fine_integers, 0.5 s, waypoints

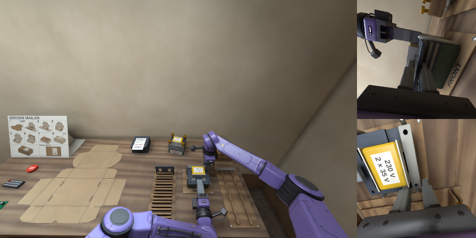R 550 -248 935, 0 0 -100, 99 -17 0, 27. L 461 -179 927, 99 -17 -2, -2 0 -100, 16. Base. Camera 137 -15 1565, 82 -13 -56, -16 -99 0
55042,-24846,93472,23990,20243,-49,2677,46107,-17915,92731,-11327,13480,-13243,1573,0,0,0

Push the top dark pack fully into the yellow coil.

54303,-29864,95604,23996,20252,-59,2677,43790,-17543,92895,-11383,13558,-13198,1573,1,-6,1
